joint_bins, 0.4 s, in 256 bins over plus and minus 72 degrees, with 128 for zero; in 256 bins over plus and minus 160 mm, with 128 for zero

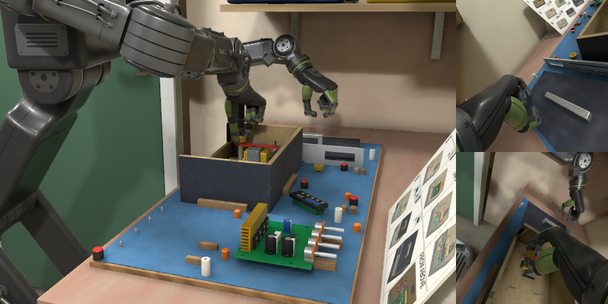R joints 72 31 -95 111 63 -45 14, 386 21 90, -2 1 -100, 32 95 0, 15, tips 16 34 124, 24 63 125, 6 65 124, -10 41 57, -22 41 52. L joints 34 37 -26 81 66 -59 -29, 582 240 86, 13 -12 -98, -75 63 -17, 11, tips 18 -28 106, 18 -66 108, 6 -43 74, -10 -40 66, -22 -39 60. Torso joints 445. Base. Camera 500 -1087 390, -12 95 -29, 99 12 -1

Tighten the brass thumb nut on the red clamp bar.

117 127 136 139 90 106 180 0 128 128 128 128 128 128 128 128 128 128 129 127 128 129 127 128 128 128 128 128 128 128 30 128 128 128 128 128 128 128 128 128 128 128 128 128 128 128 128 128 128 128
